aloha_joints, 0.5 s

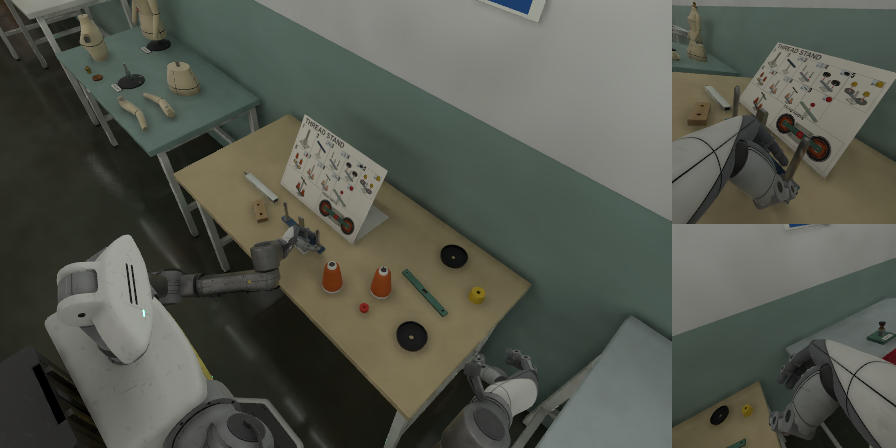R joints 43 121 -61 133 27 -20 150, 561 -433 394, 51 57 -64, 74 -67 0, 40, tips 14 23 134, 25 78 136, 7 79 135, -11 43 71. L joints 11 26 -34 113 -21 -72 124, 639 214 79, 66 -40 -63, -50 -86 2, 13, tips 15 -30 134, 17 -71 135, 7 -46 78, -11 -44 70. Torso joints 684. Base. Camera 113 -458 1192, 43 47 -77, 73 -68 0
[0.200, 0.458, -0.600, 1.970, -0.362, -1.264, 2.170, 0.12, 0.015, -0.030, 0.134, 0.017, -0.071, 0.135, 0.007, -0.046, 0.078, -0.011, -0.044, 0.070, 0.757, 2.110, -1.065, 2.314, 0.468, -0.344, 2.611, 0.39, 0.014, 0.023, 0.134, 0.025, 0.078, 0.136, 0.007, 0.079, 0.135, -0.011, 0.043, 0.071, 0.684, 0.000, 0.000, 0.000]

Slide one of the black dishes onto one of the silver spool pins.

[0.182, 0.472, -0.589, 2.024, -0.351, -1.290, 2.153, 0.23, 0.014, -0.022, 0.134, 0.017, -0.080, 0.135, 0.006, -0.047, 0.080, -0.011, -0.043, 0.071, 0.757, 2.111, -1.066, 2.314, 0.467, -0.344, 2.612, 0.39, 0.014, 0.023, 0.134, 0.026, 0.078, 0.135, 0.007, 0.079, 0.135, -0.011, 0.043, 0.071, 0.684, 0.000, 0.000, 0.000]
